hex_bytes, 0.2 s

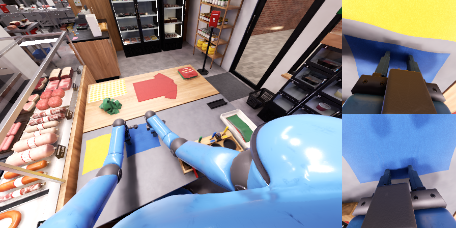R -141 825 488, 0 100 0, -34 0 94, 47. L -331 825 418, -1 100 0, -35 0 94, 47. Base. Camera 838, 0 77 64, 100 0 0

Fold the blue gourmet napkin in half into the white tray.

8017FB8007FD80C80089A7FC8068008008008008BC800800800
